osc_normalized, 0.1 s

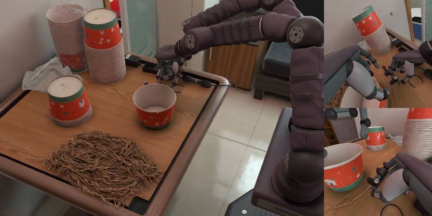R 650 -141 49, -14 64 -75, 93 35 13, 5, tips 16 28 139, 15 60 140, 7 38 65, -9 37 57, -23 36 52. L 623 -111 175, 11 -16 -98, -99 7 -12, 38, tips 15 -4 140, 15 -79 140, 7 -35 80, -9 -33 70, -22 -32 62. Camera 130 959 1070, 32 -65 -68, -90 -43 -2

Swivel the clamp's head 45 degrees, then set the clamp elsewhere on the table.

[0.103, 0.069, -0.012, 0.000, 0.000, 0.000, 1.00, 0.000, 0.000, 0.000, 0.000, 0.000, 0.000, 0.000, 0.000, 0.000, 0.000, 0.000, 0.000, 0.000, 0.000, 0.000, 0.010, 0.051, 0.041, -0.043, -0.041, -0.030, 0.34, 0.000, 0.000, 0.000, 0.000, 0.000, 0.000, 0.000, 0.000, 0.000, 0.000, 0.000, 0.000, 0.000, 0.000, 0.000]
